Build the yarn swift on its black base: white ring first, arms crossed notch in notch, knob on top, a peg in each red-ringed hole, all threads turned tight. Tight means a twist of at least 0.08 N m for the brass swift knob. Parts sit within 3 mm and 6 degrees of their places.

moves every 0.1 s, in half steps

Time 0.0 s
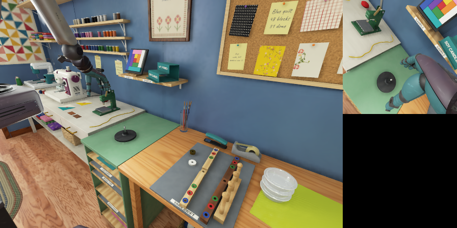C524 R399557453500600500525500597096t515488623i521606624m504606625r487607622l472604602e386426388

R501498497
B499496500
B498485500
B496470500
B493456500
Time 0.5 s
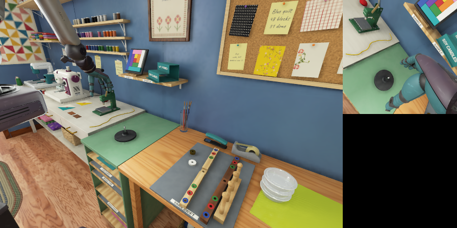C524 R406556450500600499525500597096t515488623i521606624m504606625r487607622l472604602e392425386

B492446500
B491442500
R497500499 B492444500
B492450500
B494459500
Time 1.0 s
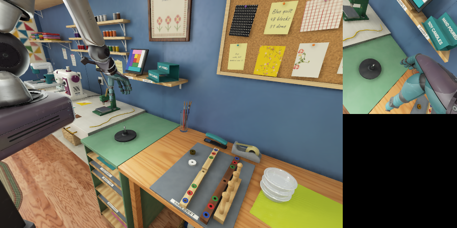C524 R435557438500600500525500597096t515488623i521606624m504606625r487607622l472604602e419426374

B496471500
B498486500
hold
hold
hold
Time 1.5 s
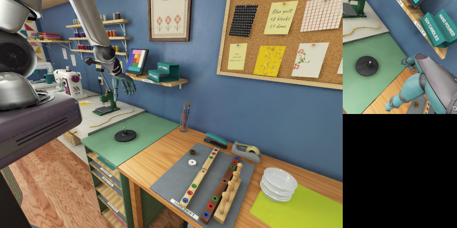C524 R438557436500600500525500597096t515488623i521606624m504606625r487607622l472604602e426426371

hold
hold
hold
hold
hold
R499500498
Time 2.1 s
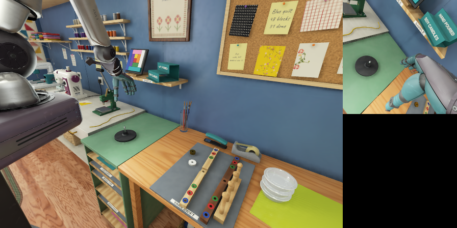C524 R439557436500600500525500597096t515488623i521606624m504606625r487607622l472604602e426426371

R501508497e500510500
R501524497e500524500
R501540497e500542500
R499556498e502554506
R499564498e503560509
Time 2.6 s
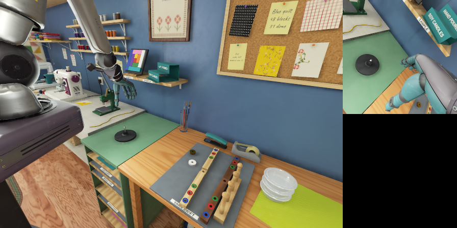C524 R439563436500600500525500597096t515488623i521606624m504606625r487607622l472604602e427431372

R499562498e503558508
R501558497e501556504
R501552496e500554500
R501550496e499552498
R501550497e499552498
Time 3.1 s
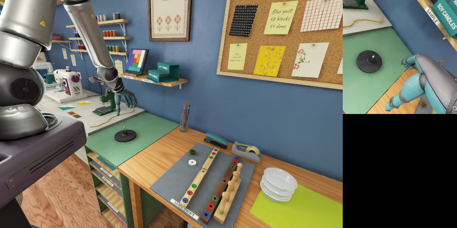C524 R439576436500600500525500597096t515488623i521606624m504606625r487607622l472604602e427443373

R501550497e499552498
R499552498e500554500
R499546498e498550494
R499536498e496542487
hold
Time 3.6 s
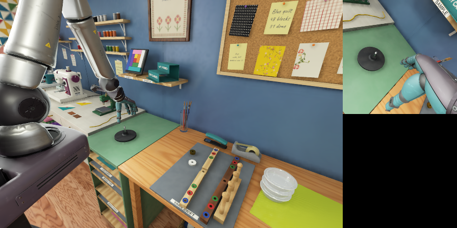C524 R439586436500600499525501597096t515488623i521606624m504606625r487607622l472604602e427454372

hold
hold
hold
hold
Ri499500500m500491500r500498500
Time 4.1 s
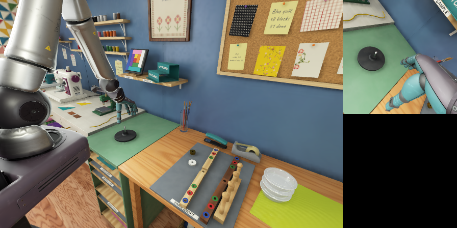C524 R439586436500600500525500597096t515488623i521606624m504606625r487607622l472604602e426456371

Ri497500500m500470494r500475500l501490505
Ri495500500m501448474r501445484l504460505
Ri495500500m502451454r502442458l507438483
Rm502473459r502465448l506451456
Rm501492477r501489468l503479457
